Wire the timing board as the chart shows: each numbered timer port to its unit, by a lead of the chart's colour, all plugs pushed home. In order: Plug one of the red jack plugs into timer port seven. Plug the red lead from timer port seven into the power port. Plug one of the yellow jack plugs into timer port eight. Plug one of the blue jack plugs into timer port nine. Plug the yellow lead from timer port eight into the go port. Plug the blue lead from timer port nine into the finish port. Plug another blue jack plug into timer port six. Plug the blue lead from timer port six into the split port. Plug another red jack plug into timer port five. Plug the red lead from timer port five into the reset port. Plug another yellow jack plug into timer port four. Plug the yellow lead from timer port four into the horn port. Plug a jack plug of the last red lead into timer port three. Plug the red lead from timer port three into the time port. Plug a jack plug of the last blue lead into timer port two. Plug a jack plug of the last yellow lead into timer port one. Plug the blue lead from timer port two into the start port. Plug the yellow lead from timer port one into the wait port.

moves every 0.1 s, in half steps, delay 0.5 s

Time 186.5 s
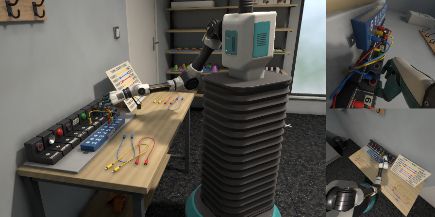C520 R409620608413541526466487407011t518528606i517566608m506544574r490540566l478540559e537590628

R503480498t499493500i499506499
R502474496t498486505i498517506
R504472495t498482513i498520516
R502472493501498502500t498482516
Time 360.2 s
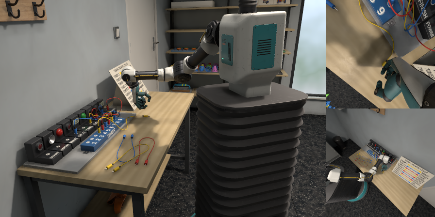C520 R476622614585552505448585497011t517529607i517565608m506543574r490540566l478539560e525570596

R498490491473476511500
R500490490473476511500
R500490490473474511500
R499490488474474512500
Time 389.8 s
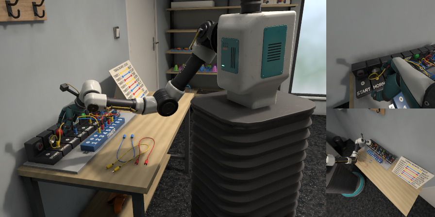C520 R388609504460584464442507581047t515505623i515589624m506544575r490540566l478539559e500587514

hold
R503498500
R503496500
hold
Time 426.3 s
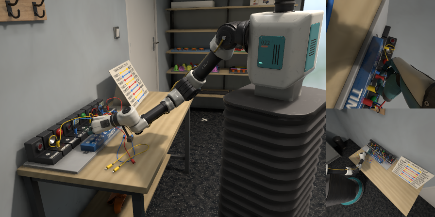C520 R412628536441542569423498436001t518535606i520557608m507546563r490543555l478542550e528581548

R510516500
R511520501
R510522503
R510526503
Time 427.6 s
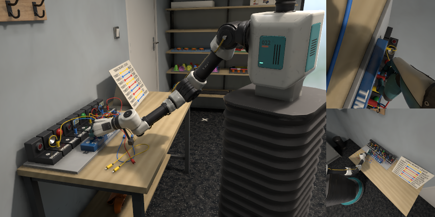C520 R413631535441542569423497436000t516537606i518558609m507546563r489543556l478542551e528582546

Rt499499500i500501500
Rt499497500i499503500
Rt499495500i499505500
Rt500492500i499508499m500499505r500498503l500498504
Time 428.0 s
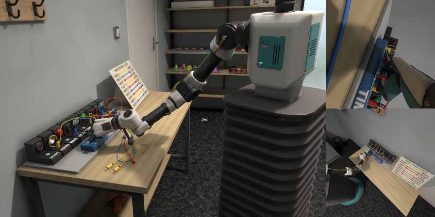C520 R413631535441542569423497436000t517536606i518557609m507546563r489543556l478542551e528582547

Rt501494501m500498507r500499503l500499503
Rt502498500i500503499m500498507r500498506l501498506
R502494499m500500506r500499503l501500503
R505488496i500499500m500500505r500500502l500500503
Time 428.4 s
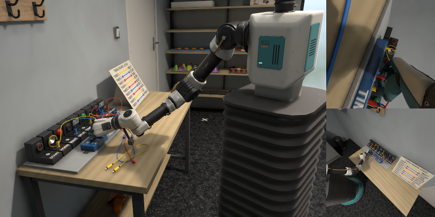C520 R413631535441542569423497436004t516534606i518560609m507546563r489543556l478542551e528582547

R507478492r500500502l500500502
R512464486
R517454482r500500502
R517456482r500500502l501500501
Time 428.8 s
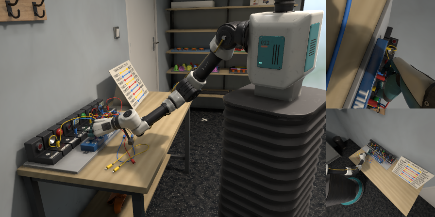C520 R413631535441542569423497436012t517528606i517567608m507543571r490541562l478540556e528582547

R513466487
R507478492
Rr500499501l500499501
hold
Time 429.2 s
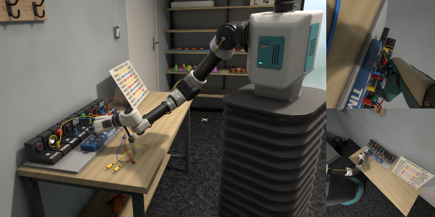C520 R415624533441542569424497436011t517529606i517566608m507543574r490541564l478540558e530581551

hold
R503488498
R504480495497502500500
R507478490492504499500
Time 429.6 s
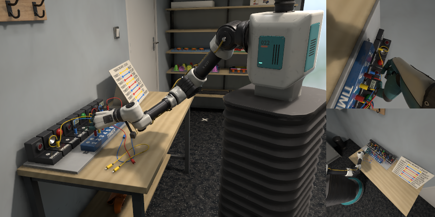C520 R416620531441542569424497436011t517529606i517566608m507543574r490541565l479540559e530580553

R512478483484508499500
R519484475479514499500
R521490469473516498500
R523496465470518498500
R523498465469520499500
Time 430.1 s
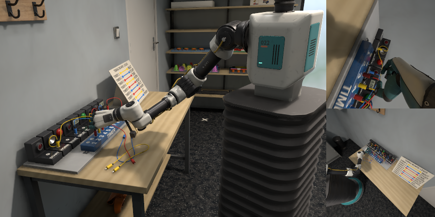C520 R417618531441543569423496436011t517529606i517566608m507543574r490540566l478539560e530579554

R524500466469518499500
R524502466469518499500
R524502466469520499500
R524502466468520497500
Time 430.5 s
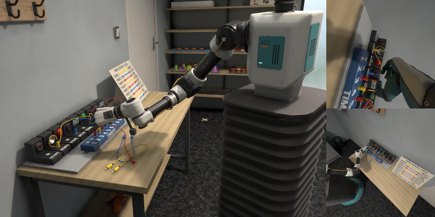C520 R421616525448556565417487446011t517529606i517566608m507543574r490540566l478539560e530580552

R526500468469518496500
R524500466469518496500
R524502466469518499500
R526504468469518499500
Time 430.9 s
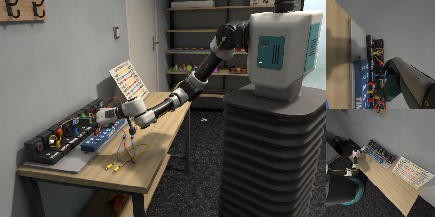C520 R426618518458571557410477463011t517529606i517566608m507543574r490540566l478539560e532584547

R527504469469520499500
R524502469468520497500
R524502469468518497500
R524502469470518498500
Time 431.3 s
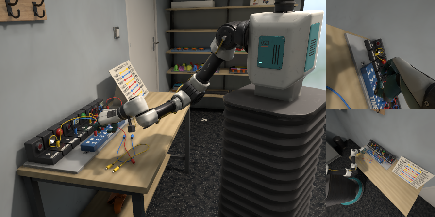C520 R431619510467584544406472482011t517529606i517566608m507543574r490540566l478539560e534587544

R526504468470518498500
R526504468468518497500
R526504468468518497500
R527504469469518499500
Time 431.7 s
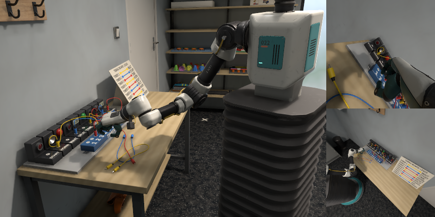C520 R436621504472592529404471500011t517529606i517566608m507543574r490540566l478539560e535589542

R527504469470518498500
R527506469469518496500
R526506468468520497500
R527506469468520497500
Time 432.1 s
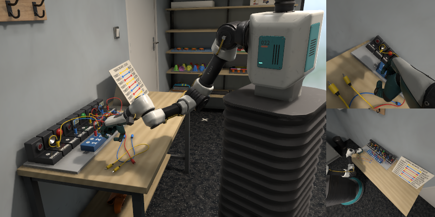C520 R442623495477597507405476521011t517529606i517566608m507543574r490540566l478539560e539591538

R525508471470518498500
R525514473473516498500
R519518478479512499500
R513520485484508499500
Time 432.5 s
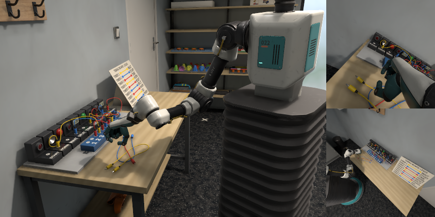C520 R448624488479597488409485539011t517529606i517566608m507543574r490540566l478539560e543594536

R508518491492504499500
R504514495497502500500
R503506498
hold
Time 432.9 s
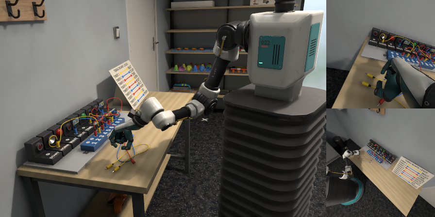C520 R452626482478593472414495552011t517529606i517566608m507543574r490540566l478539560e546595534

R502498499
hold
R500498497
R498504494498498501500
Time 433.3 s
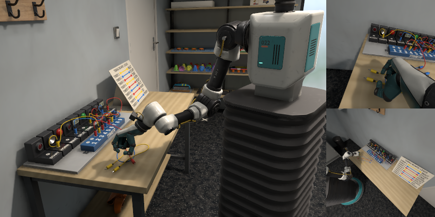C520 R454631480477591466417500555011t517529606i517566608m507543574r490540566l478539560e549597532

R493514488498494501500
R485528481500492500500
R481538475500490500500
R485542477498490501500
R491538485498492501500
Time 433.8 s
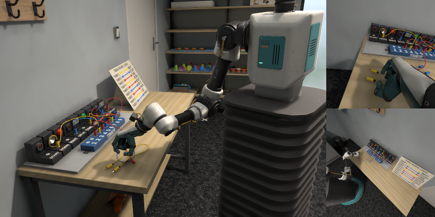C520 R454631480477591466417500555011t517529606i517566608m507543574r490540566l478539560e549597532

R497530492
R500524497
R502514499
R503512500
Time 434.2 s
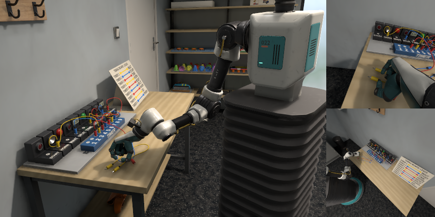C520 R451638476479591464414500551011t517529606i517566608m507543574r490540566l478539560e548597528

hold
hold
Rt500504501i501496501
hold
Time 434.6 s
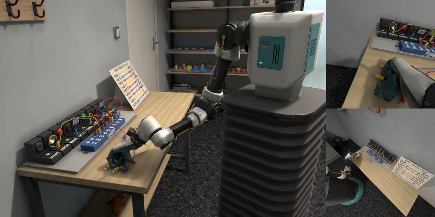C520 R449644473479590462412500547010t517529606i518565607m507543574r490540566l478539560e548598525

Ri501495500
Rt499503500i500495500
Ri500495500
Ri500495500
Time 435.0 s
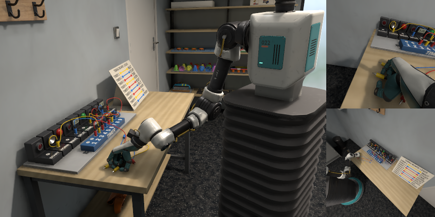C520 R449646474479590462412500547011t518529606i517565607m507543574r490540566l478539560e548598525

Rt500499500i500499500
Rt500502498i500497498m500500499r500500499l501501499
Rt500505497i501495497m500500497r500500497l501501497
R503502500t500507497i501494497
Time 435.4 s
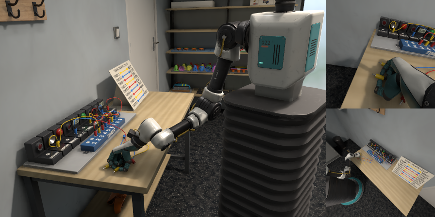C520 R449646473479590462412500547003t518533606i518559608m507543574r490540566l478539560e548598525

Ri501493497m500500497r500500497l501500497
Rt500506498m500500497r500500497l501500498
Rt501506498m500500497l500500498
Rm500500497r500500497l500500498
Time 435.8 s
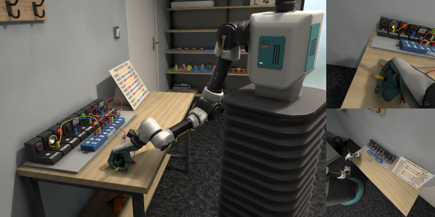C520 R449646473479590462412500547002t518533606i518557607m507543573r490540565l479539559e548598525

hold
Ri501493497m500500497r500501497l500501498
R503498500
R503490500m500500497r500501498l500501498
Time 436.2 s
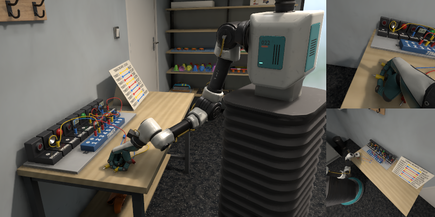C520 R449646473479590462412500547001t518534605i519557607m507544569r490540561l479540556e548598525

R504476499
R512454499500494500500t500504498i501495498m500501498r500501499l500501498
R523442497500490500500t500502499i501497499l500501499
R538440494500482500500m500501500r500502500l501500500
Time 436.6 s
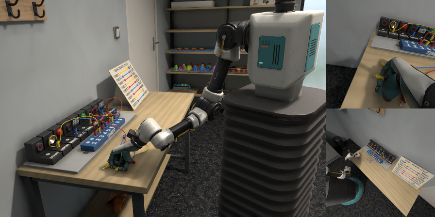C520 R449646474479590462412500547001t518535606i519557607m507544566r490540558l478540553e548598525

R552448493500476500500i501496498m500500501l501500501
R564470491500470500500r500500501
R570492489500466500500t500503498i500495497
R566510487500468500500t500504498i500494497r500500499
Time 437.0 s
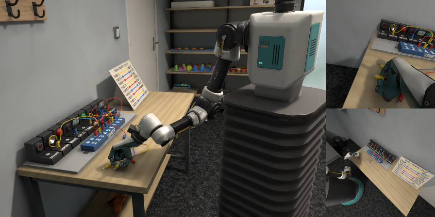C520 R451640473481590462411500545001t518534606i518557608m507544563r490541557l478541551e549598527

R555518490500474500500t500505498m500500499l500500499
R540520492499482498500t500504498
R526516495499488498500t501502499i501497498
R512508496500494500500m500500501l500500501
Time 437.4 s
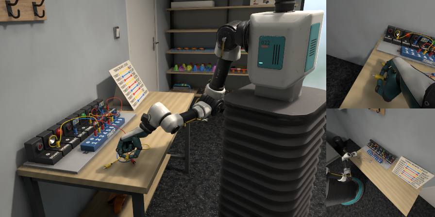C520 R465632472489591459403500525002t518534606i519557608m507544564r490542557l479541552e556596537

Rr500500501
Rt500502499
R500498500
hold
